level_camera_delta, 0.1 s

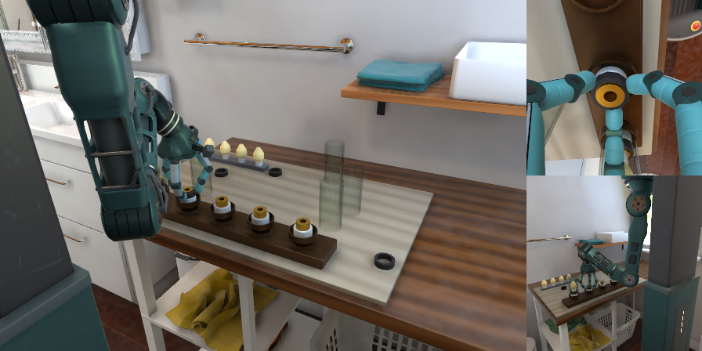R -200 443 836, 0 100 0, -92 0 -39, 33, tips 0 -29 151, 19 11 150, -21 12 151. Base. Camera 528, -2 44 90, 100 4 0

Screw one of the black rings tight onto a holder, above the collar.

R502500503500502500486t500503499i496498498m504499498 B500500500
